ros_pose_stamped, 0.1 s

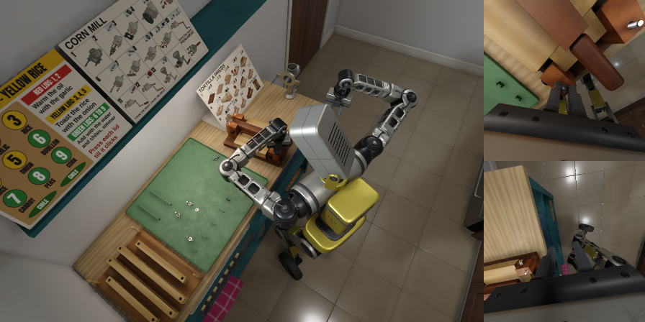R 310 -330 217, 0 1 -100, -91 -42 0, 34. L 365 -13 105, 0 0 -100, -56 -83 0, 16. Base. Camera -167 470 1279, 44 -23 -87, -59 -80 -9
right_pose: {position: {x: 0.3101, y: -0.3296, z: 0.2169}, orientation: {x: -0.842, y: 0.539, z: 0.002, w: 0.003}}
right_gripper: {position: 0.0337}
left_pose: {position: {x: 0.3647, y: -0.0133, z: 0.1049}, orientation: {x: -0.957, y: 0.291, z: 0.001, w: 0.000}}
left_gripper: {position: 0.0156}
base: {forward: 0.0000, left: 0.0000, turn_left: 0.000}

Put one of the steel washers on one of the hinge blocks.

right_pose: {position: {x: 0.3105, y: -0.3295, z: 0.2170}, orientation: {x: -0.842, y: 0.539, z: 0.002, w: 0.003}}
left_pose: {position: {x: 0.3646, y: -0.0133, z: 0.1032}, orientation: {x: -0.957, y: 0.291, z: 0.005, w: 0.000}}
left_gripper: {position: 0.0306}
